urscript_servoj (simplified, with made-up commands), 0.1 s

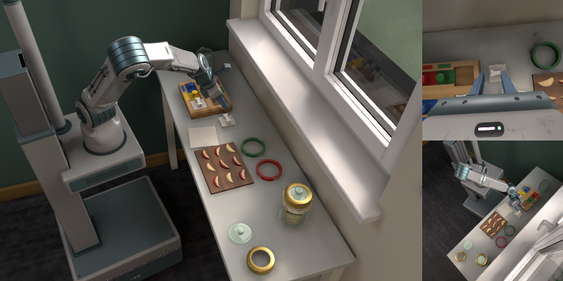R joints 75 37 78 129 100 -36 67, 522 -93 99, 46 -8 -88, -17 -99 0, 36. Torso joints 395. Base. Camera -57 -1118 1079, 32 63 -71, 89 -46 -1
servoj([1.3004, 0.6376, 1.3603, 2.2526, 1.7527, -0.6344, 1.1651])
rq_move(171)
set_torso([0.395])
set_base([0.000, 0.000, 0.0000])

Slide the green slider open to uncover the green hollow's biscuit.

servoj([1.1918, 0.5935, 1.3637, 2.2585, 1.7718, -0.6574, 1.2685])
rq_move(175)
set_base([0.000, 0.000, 0.0002])
